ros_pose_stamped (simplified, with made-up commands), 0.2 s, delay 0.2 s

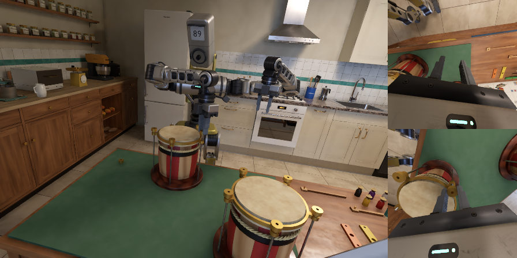R 516 0 269, 0 0 -100, 87 49 0, 23. L 349 291 337, 0 0 -100, 55 84 0, 35. Base. Camera 1296 -74 572, -93 4 -36, 1 100 8
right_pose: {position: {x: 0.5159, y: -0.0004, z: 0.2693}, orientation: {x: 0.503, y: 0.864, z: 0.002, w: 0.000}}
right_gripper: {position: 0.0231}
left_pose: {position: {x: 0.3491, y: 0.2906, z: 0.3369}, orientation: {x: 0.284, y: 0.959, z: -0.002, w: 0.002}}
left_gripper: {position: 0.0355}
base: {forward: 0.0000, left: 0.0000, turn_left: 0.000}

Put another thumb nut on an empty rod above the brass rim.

right_pose: {position: {x: 0.5152, y: -0.0008, z: 0.2528}, orientation: {x: 0.503, y: 0.864, z: 0.002, w: 0.000}}
right_gripper: {position: 0.0010}
left_pose: {position: {x: 0.3492, y: 0.2905, z: 0.3367}, orientation: {x: 0.284, y: 0.959, z: -0.002, w: 0.002}}
